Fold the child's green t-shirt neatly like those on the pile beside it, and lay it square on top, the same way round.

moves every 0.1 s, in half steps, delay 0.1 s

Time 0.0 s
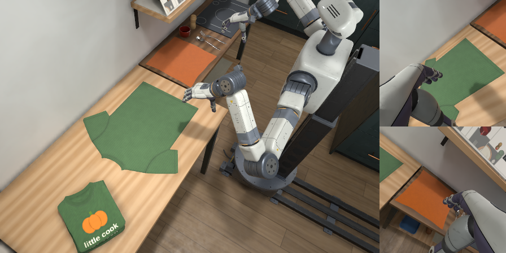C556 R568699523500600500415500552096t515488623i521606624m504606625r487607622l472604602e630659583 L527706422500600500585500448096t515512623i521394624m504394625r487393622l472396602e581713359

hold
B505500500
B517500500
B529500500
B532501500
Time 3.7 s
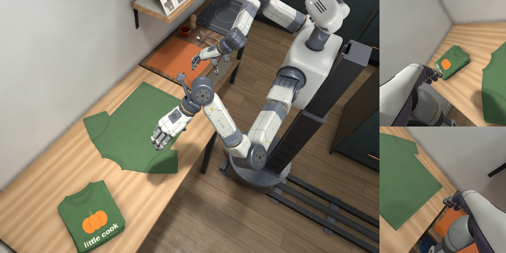C556 R534721482500600500403500524096t515488623i521606624m504606625r487607622l472604602e593670552 L496696374500600500583500555096t515512623i521394624m504394625r487393622l472396602e569707365

R482516464500494500500 L485492458500476500500
R485514468500494500500 L486494464498478500500
R487512474 L489494471498482500500
R493508485 L493498483500490500500
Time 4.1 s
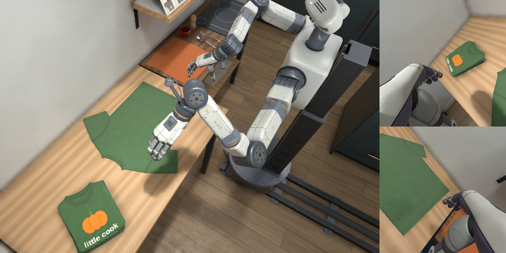C556 R530724475501600500402501520096t515488623i521606624m504606625r487607622l472604602e591673546 L493695366501600500574500568096t515512623i521394624m504394625r487393622l472396602e568703365

R497504494500498502500 L497500494500496502500
L500500500
hold
hold
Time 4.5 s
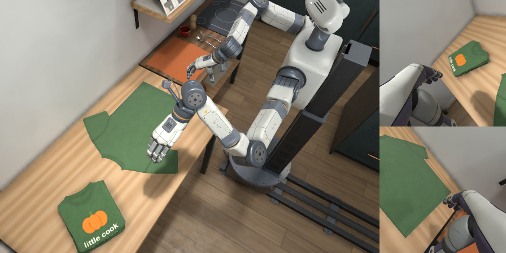C556 R530725475500600500402500519096t515488623i521606624m504606625r487607622l472604602e591673545 L493695366500600500572500569096t515512623i521394624m504394625r487393622l472396602e568703365

R498502500500498500500t500511501i500489501m500488500r500488500l500491504 L501504504500508500500t500489501i500511501m500512500r500512500l500509504
R498506498500496500500 L501510508500514500500
R498510498500494500500t500514501i500487500m500488500r500489500l500493503 L504516510500520500500t500487501i500513500m500512500r500511500l500507503e508516497
R497512496498494500500t500512500i500489500m500488500r500489500l501493503 L504522510500522498500t500488500i500511500m500512500r500512500l501507503e512522496
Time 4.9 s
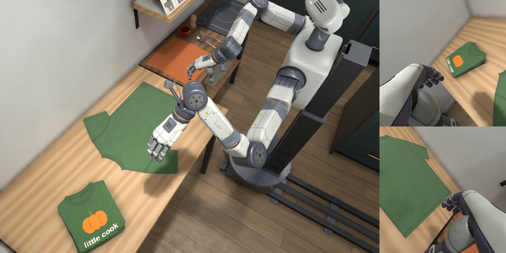C556 R530726475500600500401500517079t515500624i521593625m504594625r488595622l472596606e591674546 L493696367500600500578500563079t515500624i521407625m504406625r488405622l472404606e569706365

R495516497498494500500t500512500i500488500m500488500r500488500l501486503 L504526510500524500500t500488500i500512500m500512500r500512500l501514503e513528496
R495520497500492500500t500512500i500488500m500488500r500488500l500488502 L504532512500526500500t500489500i500512500m500512500r500512500l500512502
R495522495500490500500t500511500i500490500m500489500r500489500 L504538513500530500500t500489500i500510500m500511500r500511500
R495524495500490500500t500506500i500497500m500498500r500494500l500496500 L505542515500532500500t500494500i500503500m500502500r500506500l500504500
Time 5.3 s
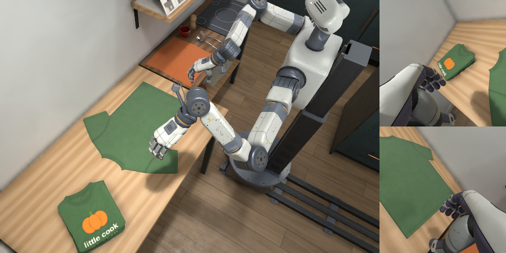C556 R529729474500600500401500512052t515513625i521580625m504581625r488582622l472583609e590675546 L494702369500600499587500549053t515488625i521420625m504419625r488418622l472417609e571710364

R493528497500490500500t500501500i500497500m500496500r500496500l500495500 L505546515500532500500t500499500i500503500m500504500r500504500l500505500
R493530497500490500500t500501500m500498500 L507550515502534500500i500501500m500501500
R493534495500490500500t501511498i500492499m500495499e493538505 L507556515502536500500t500491498i500507499m500504499
R495536495500490500500t500502500i500499500m500499500e491552506 L505560515500536500500t500497500i500501500m500501500
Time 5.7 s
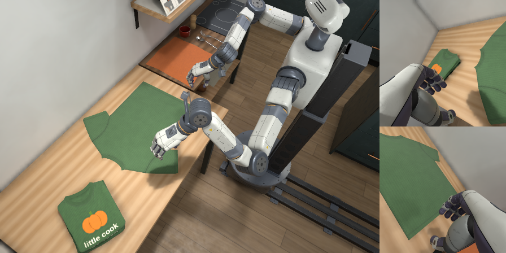C556 R527736473500600500400500504040t515519624i521574625m504575625r488576622l472578609e589681547 L495713372500600500597500524043t515483624i521425625m504424625r488424622l472422609e576722365

R495538495500490500500e492546503 L505564517500538500500t500493499i500504499m500503499
R493540495500488500500e497534505 L505568517500538500500t500502500i500498500m500500501
R493542495500488500500e496538503 L507570517500538500500t500502500
R493542495498488500500e497552507 L507572517502538500500
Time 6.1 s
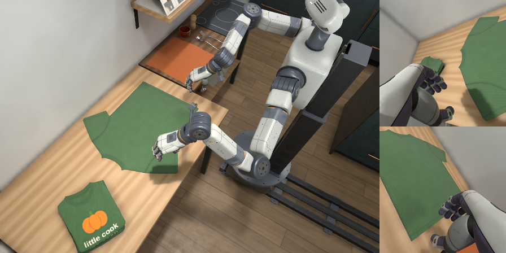C556 R526743472500600500400500497041t515519625i521575625m504575625r488576622l472578609e588687548 L496725376500600500600500500038t515479624i521427625m504425625r488424622l472422609e580730366

R493542495498490500500e499548506 L505572517502538500500
R493544497500490500500e500550502 L505572517500538500500m500500499e513524508
R495544495500490500500e500552498 L507572517500536500500
R495542495500490500500e502548500 L507570515500536500500
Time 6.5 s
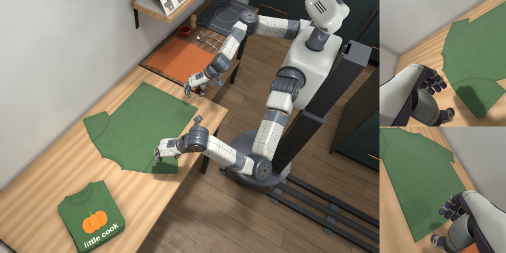C556 R525752471500600500401500489041t515519625i521575625m504575625r488576622l472578609e588697548 L497740379500600500596500473041t515481624i521425625m504425625r488424622l472422609e585738368

R495542495500490500500 L507570515500534500500
R493540497500490500500e504538499 L504566513500532500500
R495538497500490500500e506546501 L504564513502530500500
R495536497500492500500e506540499 L504560513502528500500
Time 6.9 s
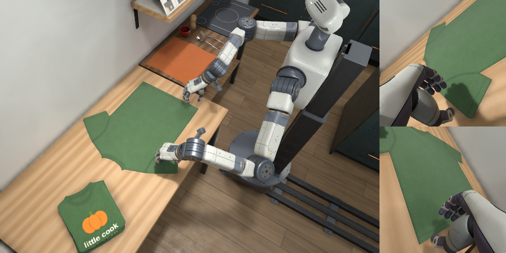C556 R524761470501600500402501481041t515519625i521575625m504575625r488576622l472578609e589709548 L499756383500600500586500449041t515481624i521425625m504425625r488424622l472422609e590744370

R495532497500492502500 L504556513500526500500
R495530497500492502500 L504550510500522500500
R497528496500494500500e503522495 L503544508500520500500
R498524498500496500500e506526499 L503540508500518500500
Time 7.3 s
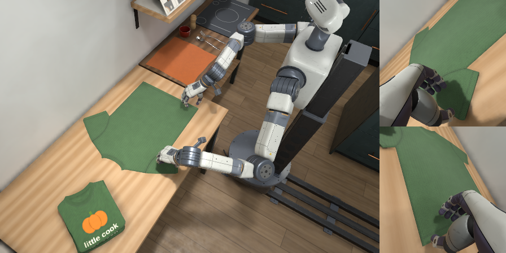C556 R523767469500600500403500476041t515519625i521575625m504575625r488576622l472578609e589712548 L499765385501600500577499436041t515481624i521425625m504425625r488424622l472422609e591746371

R498514498e504518499 L501524506
L500508502500504500500
hold
hold
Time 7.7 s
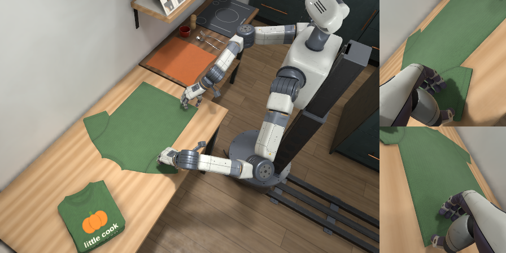C556 R523770469500600500403500475041t515519625i521575625m504575625r488576622l472578609e590716547 L500769386501600500573499431041t515481624i521425625m504425625r488424622l472422609e591747372

hold
R500506500 L500506500
R500518500498498502500 L500518500502500502500
R502528500 L500528500503498504500
R502532502498500502500 L498532500503498506500
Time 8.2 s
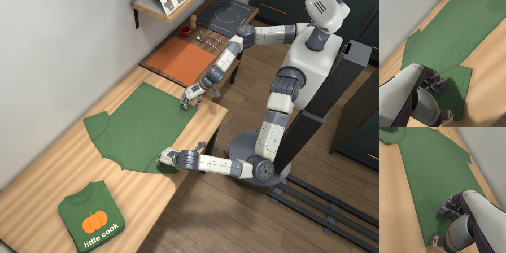C556 R522772469499600499403499474041t515519625i521575625m504575625r488576622l472578609e590718547 L500772386500600501573501431041t515481624i521425625m504425625r488424622l472422609e592749373

R500526500498500502500 L500526500503500504500
R498516500 L500516500
R500508500 L500510500
R500506500 L500508500
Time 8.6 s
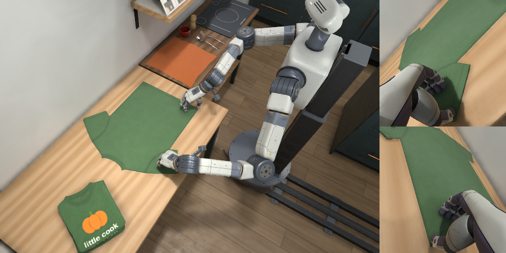C556 R522776469498600499403497474041t515519625i521575625m504575625r488576622l472578609e591720547 L499776386498600502573503432041t515481624i521425625m504425625r488424622l472422609e593751374

R500508500 L500510500
R500508500
Lt500500501
Rt500499500
